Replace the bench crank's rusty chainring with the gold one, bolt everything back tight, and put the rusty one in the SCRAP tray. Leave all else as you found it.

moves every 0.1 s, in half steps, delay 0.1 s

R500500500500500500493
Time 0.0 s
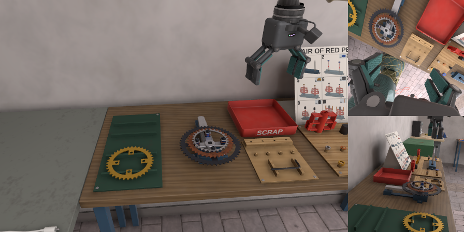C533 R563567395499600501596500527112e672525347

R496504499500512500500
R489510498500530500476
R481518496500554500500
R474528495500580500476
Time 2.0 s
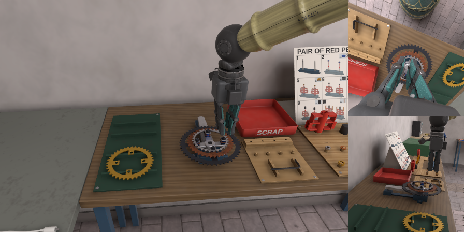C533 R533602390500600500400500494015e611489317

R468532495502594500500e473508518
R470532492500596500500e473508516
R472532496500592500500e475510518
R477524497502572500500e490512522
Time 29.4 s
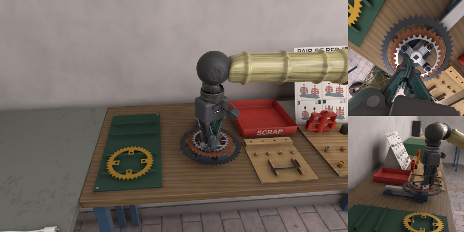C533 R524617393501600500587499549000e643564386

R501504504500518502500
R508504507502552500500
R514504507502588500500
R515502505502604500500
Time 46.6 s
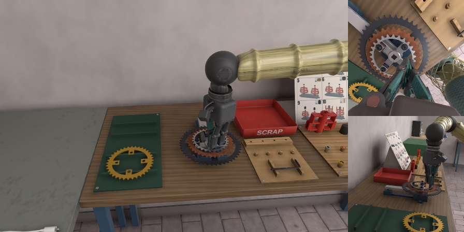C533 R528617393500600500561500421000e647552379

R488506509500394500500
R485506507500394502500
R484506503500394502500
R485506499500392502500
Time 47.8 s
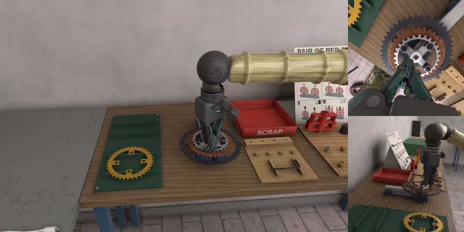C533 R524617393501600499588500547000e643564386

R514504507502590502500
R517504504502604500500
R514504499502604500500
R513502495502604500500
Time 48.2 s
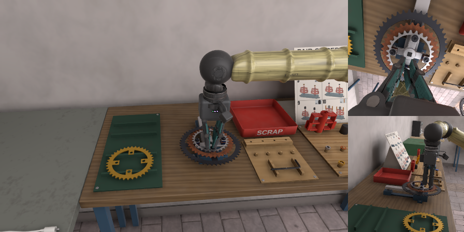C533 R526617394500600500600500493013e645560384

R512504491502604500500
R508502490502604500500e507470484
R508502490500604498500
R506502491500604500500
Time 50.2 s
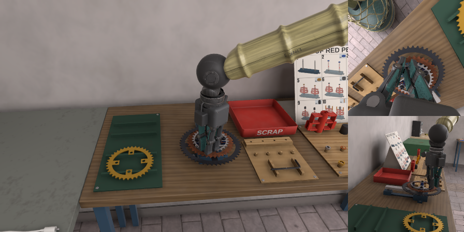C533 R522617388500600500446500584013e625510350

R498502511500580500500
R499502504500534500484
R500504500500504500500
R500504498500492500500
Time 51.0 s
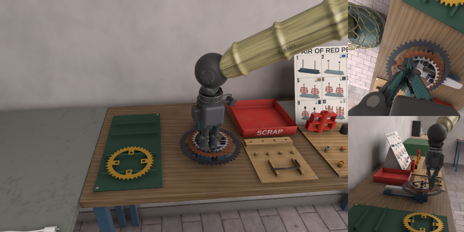C533 R522617389501600500470500596000e620506346

R510506488497382503500
R512506491496382501500
R513506495496382501500
R514506499498382500500
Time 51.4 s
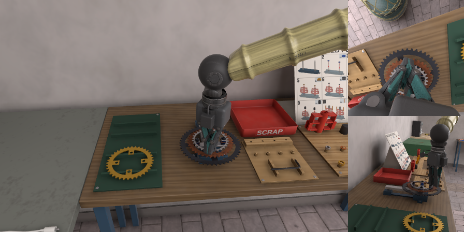C533 R524617387501600500408500540000e633518358

R513506503498384502500
R513506505496386501500
R512506508496388501500
R508506510498392500500
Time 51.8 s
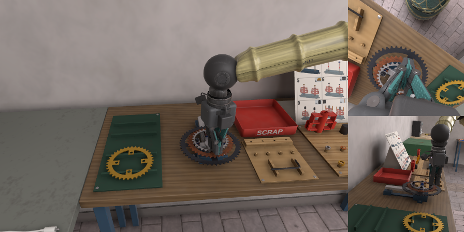C533 R527617387500600500410501457000e642530367

R507506513498394500500
R503506516498392500500
R501506516498392502500
R499506515498394502500
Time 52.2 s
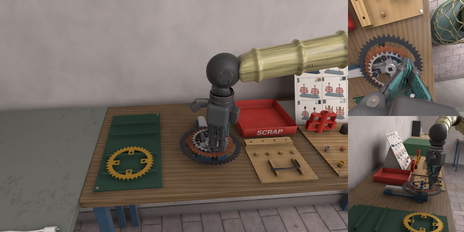C533 R529617389501600500468500405000e646541373

R497506515500394500500
R495506513500394500500
R492506512500394500500
R490506510500392500500e493548526
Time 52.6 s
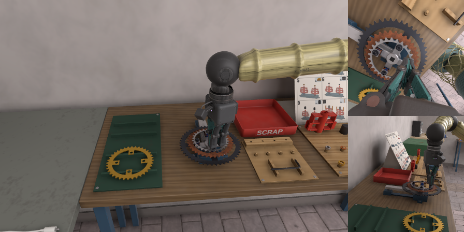C533 R529617392500600500544500410000e648550378

R488506511500392500500
R486506509498394500500
R485506505500394502500
R486506501500394502500
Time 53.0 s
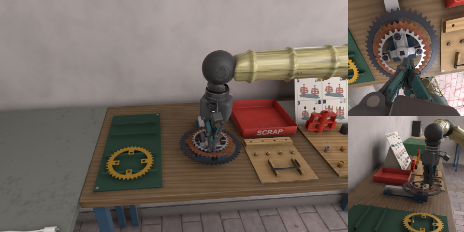C533 R527617394501600499595499469000e646559383

R485506499500394502500
R487506499500408502500
R492506502500446502500
R497506503
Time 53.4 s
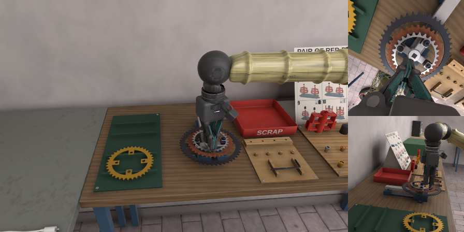C533 R524617393501600500591500542000e644564386

hold
hold
R499504504502504500515
R501504504502516500500
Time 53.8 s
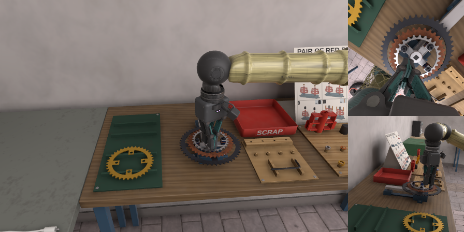C533 R524617393500600499587500549000e643565386

R505504505502552502500e509496496
R514504507502586500500
R517504503500600500500
R514502499502604500500
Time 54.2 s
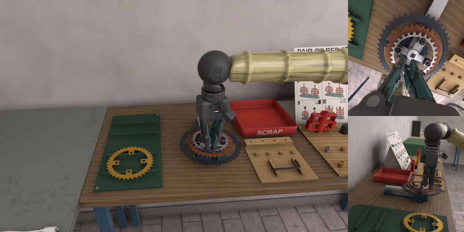C533 R525617394501600500599499514013e644563385

R513502495502604500500
R511502494502604500500
R510502492502604500500e508470482
R508502488502602500500e506470482
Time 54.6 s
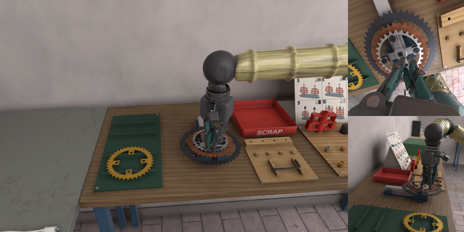C533 R528617394500600500580500440013e647555381

R506502489502604500500e504464481
R503502487502604498500
R501502485500604498500
R499502488502604500500
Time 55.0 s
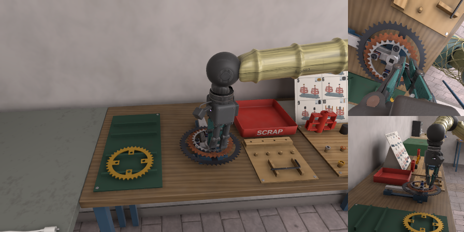C533 R529617391500600500514500401012e648547377

R498500488502604500500
R494500489500604500500
R492500490500608500500
R490500490502608498500e473452471
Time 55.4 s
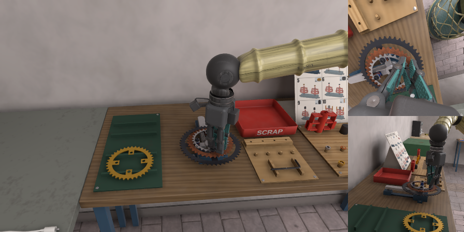C533 R528617388500600500440500420013e645537371

R488500492502608498500
R487502495500610500500
R485502497500612500500
R486502501502614498500
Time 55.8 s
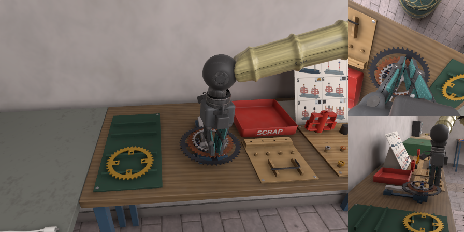C533 R526617387500600500400500491013e639526364

R487502505502614498500
R488502509502614500500
R490502510502614500500
R492502512502614500500
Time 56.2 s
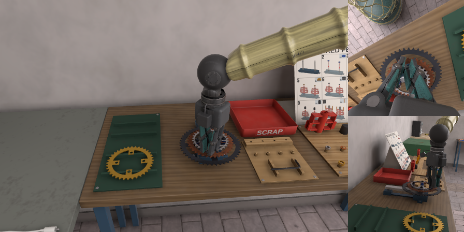C533 R523617388500600500428500570013e628513354

R495502513502614500500
R498502511500584500500
R499502506500536500484
R500504502
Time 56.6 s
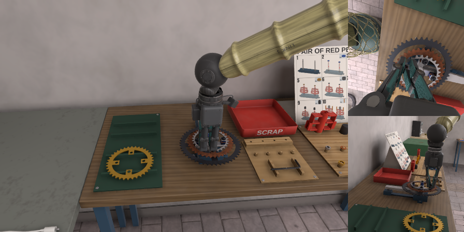C533 R522617390500600500498500600013e617504343

R502504498500494500500
R501506494500462500500
R501506487500418500500
R505506487498390502500
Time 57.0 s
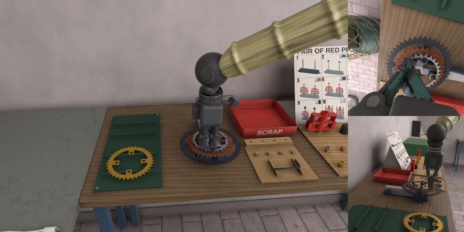C533 R522617390501600500490500600000e618505344

R507506486497382503500
R510506488496382501500
R510506492498382500500
R513506495498382502500
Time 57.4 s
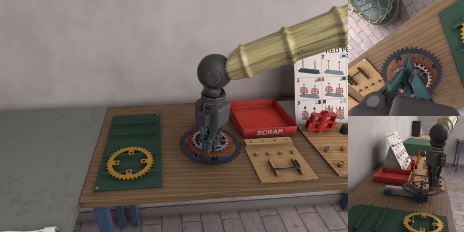C533 R524617387501600500420500560000e630515355

R514506497497382503500
R515506501496392501500
R509506502498434500500
hold
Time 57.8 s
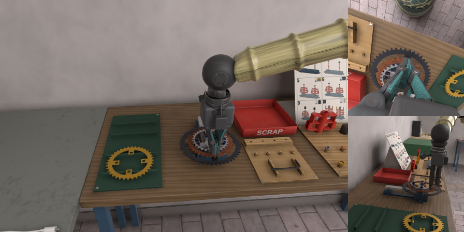C533 R526617387500600500402500480000e640527365

hold
R498500500500500500500
hold
hold
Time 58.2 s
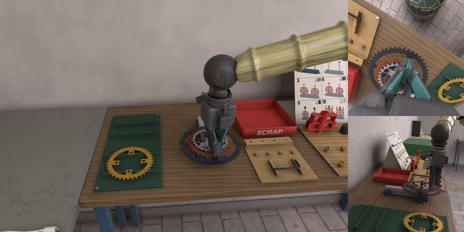C533 R527617387500600501404500472000e641528365

R500500500
hold
R500500500500500500515
R500502500500504500500
R500504500498512500500
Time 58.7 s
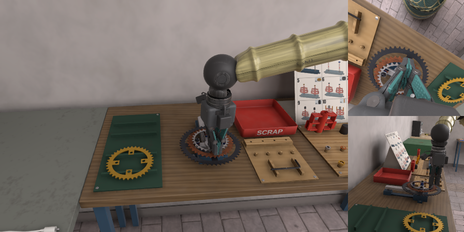C533 R527617387500600501404500472005e641529366

R498506500498538500500
R492504500500568498500
R487504499500584498500
R485504499500588500500
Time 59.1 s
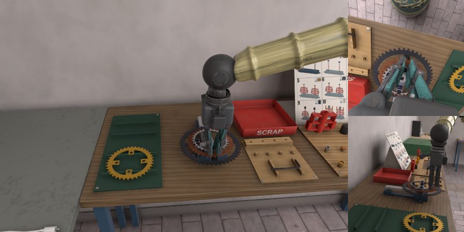C533 R526617387500600500400500508014e638525363

R490504502500588500500
R491504504500586498500
R491504504502558498500
R494504501502522500484
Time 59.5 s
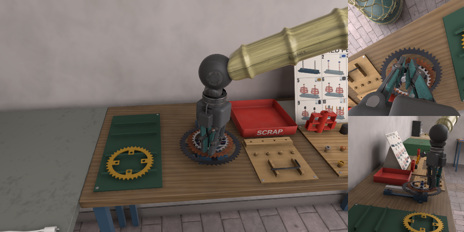C533 R524617388500600500424500565013e631515356

R500504498500500502500
R500506500498490502500
R503506497498454500500
R509506496500412500500
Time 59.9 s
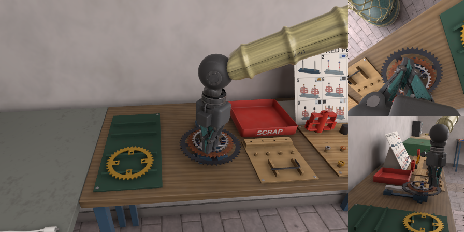C533 R524617387500600500422500563000e630514354

R512506498498390502500
R514506499498386502500
R513506501498386500500
R513506505498388500500
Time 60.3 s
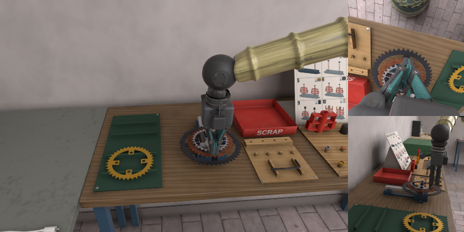C533 R526617387500600501401500489000e638524363

R510506508498388500500
R508506510498390500500
R507508513498392500500
R505508515498392502500
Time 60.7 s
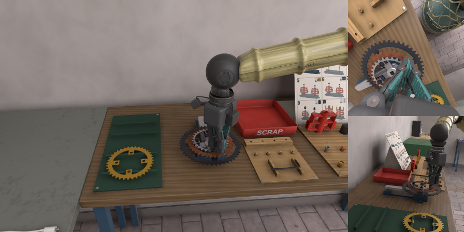C533 R529617388500600500440500420000e645536370

R503508516498392502500
R499506516500394500500
R495506515500394500500
R493506514500394500500e500550529
